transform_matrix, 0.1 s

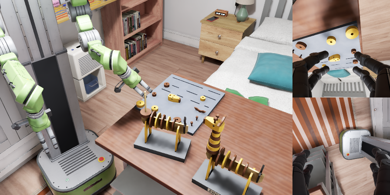R 387 -194 93, -23 0 -97, -97 1 23, 126, tips 18 -74 147, 18 74 147, -18 74 147, -18 -74 147. L 456 277 132, 5 55 -83, -100 9 0, 53, tips 18 35 146, 18 -35 146, -18 -34 146, -18 34 146. Base. Camera 1234 -314 855, -62 48 -62, 63 77 -3
right matrix: -0.007 -0.974 -0.227 0.387 -1.000 0.006 0.003 -0.194 -0.001 0.227 -0.974 0.093; gripper: 0.126; thumb: 0.018 -0.074 0.147; index: 0.018 0.074 0.147; middle: -0.018 0.074 0.147; ring: -0.018 -0.074 0.147
left matrix: -0.076 -0.996 0.052 0.456 -0.827 0.092 0.555 0.277 -0.557 -0.001 -0.830 0.132; gripper: 0.053; thumb: 0.018 0.035 0.146; index: 0.018 -0.035 0.146; middle: -0.018 -0.034 0.146; ring: -0.018 0.034 0.146
base: 0.000 0.000 0.000

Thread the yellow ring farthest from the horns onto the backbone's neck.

right matrix: -0.006 -0.974 -0.228 0.387 -1.000 0.006 0.002 -0.194 -0.001 0.228 -0.974 0.093; ring: -0.018 -0.073 0.147
left matrix: -0.021 -1.000 0.009 0.431 -0.821 0.023 0.570 0.289 -0.570 0.004 -0.822 0.100; gripper: 0.054; thumb: 0.018 0.034 0.147; middle: -0.018 -0.035 0.146
